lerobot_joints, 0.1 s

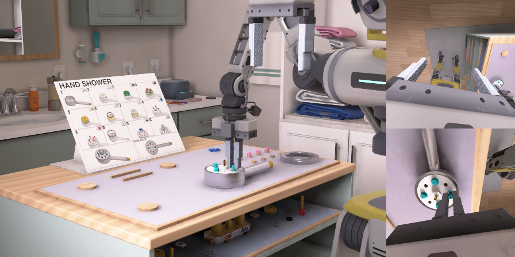R joints 13 141 -69 142 -79 26 -18, 138 -429 72, 0 0 -100, -40 92 0, 12. L joints 138 16 -107 80 135 -97 60, 401 44 378, 0 0 -100, 0 -100 0, 110. Torso joints 470. Base. Camera 1066 803 442, -54 -83 -18, -84 54 0
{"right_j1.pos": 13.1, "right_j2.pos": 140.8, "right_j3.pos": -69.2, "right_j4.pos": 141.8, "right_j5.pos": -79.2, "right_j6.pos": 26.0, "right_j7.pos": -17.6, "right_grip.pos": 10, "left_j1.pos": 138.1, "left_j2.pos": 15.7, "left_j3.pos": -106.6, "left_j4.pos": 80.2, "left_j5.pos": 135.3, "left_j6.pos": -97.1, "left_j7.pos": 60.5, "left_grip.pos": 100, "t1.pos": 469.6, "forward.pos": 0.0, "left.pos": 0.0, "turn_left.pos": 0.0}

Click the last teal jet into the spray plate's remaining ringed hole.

{"right_j1.pos": 11.0, "right_j2.pos": 139.3, "right_j3.pos": -69.2, "right_j4.pos": 141.5, "right_j5.pos": -82.8, "right_j6.pos": 24.2, "right_j7.pos": -14.2, "right_grip.pos": 0, "left_j1.pos": 138.1, "left_j2.pos": 15.6, "left_j3.pos": -106.6, "left_j4.pos": 80.2, "left_j5.pos": 135.3, "left_j6.pos": -97.1, "left_j7.pos": 60.5, "left_grip.pos": 100, "t1.pos": 469.6, "forward.pos": 0.0, "left.pos": 0.0, "turn_left.pos": 0.0}
